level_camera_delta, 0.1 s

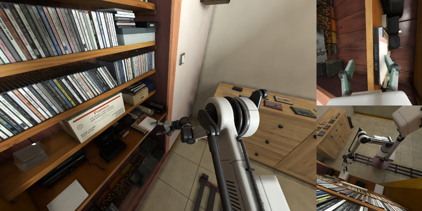R -29 658 628, -88 42 21, -41 -91 10, 90. Base. Camera 1464, 0 57 82, 100 0 0

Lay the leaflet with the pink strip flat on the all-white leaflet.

R500490499500500500500 B500500500
